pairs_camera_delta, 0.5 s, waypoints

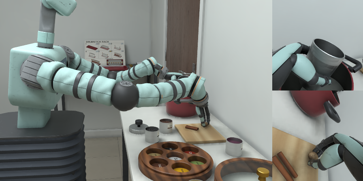R 279 132 1071, 20 97 14, 45 -22 87, 18, tips 13 23 105, 18 54 106, 3 53 106. L 227 -5 1238, 38 85 -36, -92 31 -24, 61, tips 13 -4 104, 18 -76 105, 4 -78 105. Base. Camera 411, 0 -97 -24

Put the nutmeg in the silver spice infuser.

R: position x=-2 y=-37 z=-4 rotation rx=+4.2 ry=-0.7 rz=+0.1 grip=-17 thumb thumb_x=+1 thumb_y=+11 thumb_z=-3 index index_x=+0 index_y=-7 index_z=-2 middle middle_x=+0 middle_y=-3 middle_z=-2 | L: position x=+0 y=+0 z=+0 grip=-15 thumb thumb_x=+2 thumb_y=-38 thumb_z=-7 index index_x=-1 index_y=+25 index_z=-2 middle middle_x=+0 middle_y=+15 middle_z=-1 | base forward=+0 left=+0 turn_left=+0.0
